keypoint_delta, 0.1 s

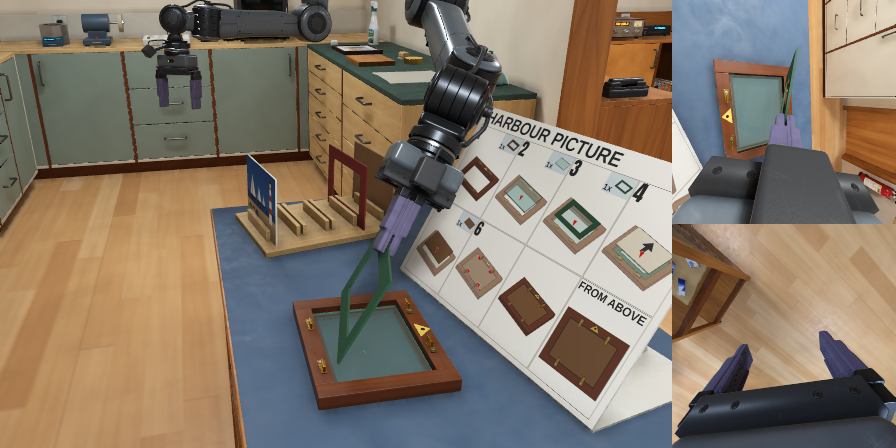R -408 327 1572, -1 99 -11, -90 3 43, 94. L 63 320 683, -44 80 -42, -88 -47 4, 2. Base. Camera 1319, 0 39 92, 100 0 0

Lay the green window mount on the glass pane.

L500514501504501499496497499 B500500500
